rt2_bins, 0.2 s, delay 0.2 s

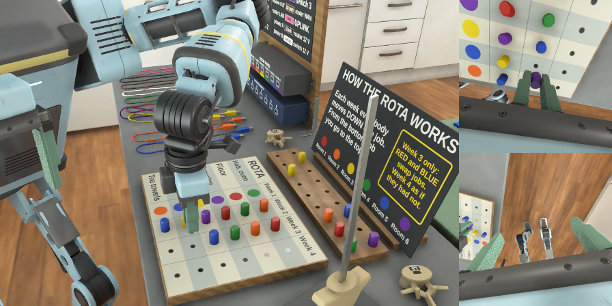R 492 -109 1043, 0 0 -100, 0 -100 0, 110. L 459 176 823, -1 0 -100, 87 -50 -1, 16. Base. Camera 917 -196 1307, -60 62 -51, 72 69 -1

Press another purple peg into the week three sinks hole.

0 128 128 128 128 128 128 0 128 129 116 128 128 128 254 128 128 128
